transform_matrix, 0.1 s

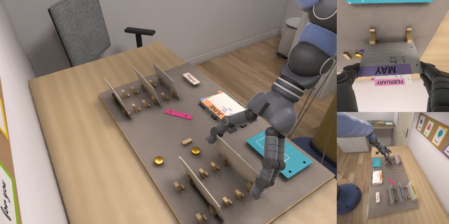R 865 91 99, 59 3 -80, 5 100 7, 146, tips 0 -90 174, 15 70 179, -15 86 179. Base. Camera 1160 328 571, -35 -66 -67, -87 50 -3
matrix: -0.804 0.050 0.593 0.865 0.083 0.996 0.028 0.091 -0.589 0.072 -0.805 0.099; gripper: 0.146; thumb: 0.000 -0.090 0.174; index: 0.015 0.070 0.179; middle: -0.015 0.086 0.179
base: 0.000 0.000 0.000

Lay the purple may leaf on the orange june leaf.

matrix: -0.804 0.049 0.593 0.870 0.082 0.996 0.029 0.090 -0.589 0.072 -0.805 0.126; gripper: 0.130; thumb: 0.000 -0.084 0.176; index: 0.015 0.057 0.181
